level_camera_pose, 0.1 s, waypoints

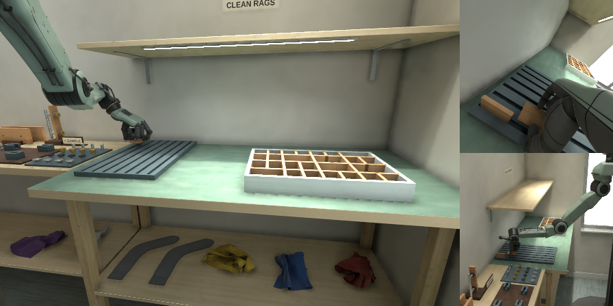R -429 252 1073, 3 99 14, 99 -1 -14, 23, tips 22 27 129, 23 85 130, 8 52 80, -13 49 71. Base. Camera 295, 0 28 96, 100 2 0
R393563518503599514599499486023t500500500i500500500m500500500r500500500 B500500500

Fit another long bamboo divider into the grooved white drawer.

R393563518503599514599499485007t500502499i500496499m500501498r500501498
